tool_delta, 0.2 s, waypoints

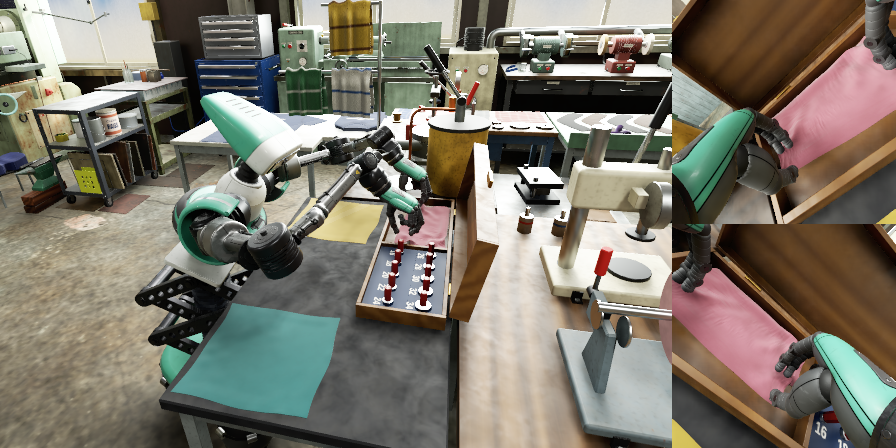R 166 566 1011, 4 100 0, 99 -4 -15, 24, tips 15 28 124, 24 66 126, 6 67 125, -10 40 66, -21 39 60. L 223 568 1192, 6 100 -1, -92 6 38, 23, tips 15 -28 124, 23 -66 126, 6 -66 125, -10 -40 66, -21 -39 60. Base. Camera 606, -2 47 88, 100 3 0

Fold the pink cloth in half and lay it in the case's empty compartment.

R499496505501499500501t500500500i500500500m500500500r500501500l501500499 L499501505500500500501t500500500i500500500m500500500r500500500l501500500 B500500500
